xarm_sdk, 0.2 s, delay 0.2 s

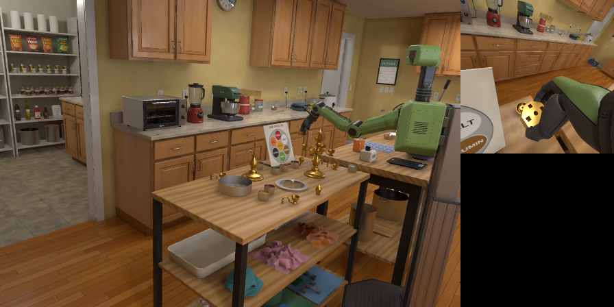R 679 -492 205, 24 14 -96, 35 -93 -5, 54, tips 15 10 124, 24 78 125, 6 80 125, -10 42 56. Base. Camera 243 1803 640, 38 -89 -26, -91 -40 5
arm.set_servo_cartesian([679.1, -492.1, 205.2, -177.3, -15.8, 20.1])
arm.set_gripper_position(479)
arm.move_thumb(14.7, 10.3, 124.4)
arm.move_index(23.7, 78.2, 125.5)
arm.move_middle(6.2, 80.5, 125.5)
arm.move_ring(-10.1, 42.1, 56.1)
base.move(0.0, 0.0, 0.0)

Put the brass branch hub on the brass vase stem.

arm.set_servo_cartesian([691.3, -462.5, 304.5, -177.3, -17.2, 25.9])
arm.set_gripper_position(350)
arm.move_thumb(16.1, 28.4, 122.4)
arm.move_index(22.5, 68.0, 124.2)
arm.move_middle(6.2, 72.2, 123.5)
arm.move_ring(-10.1, 42.1, 56.0)
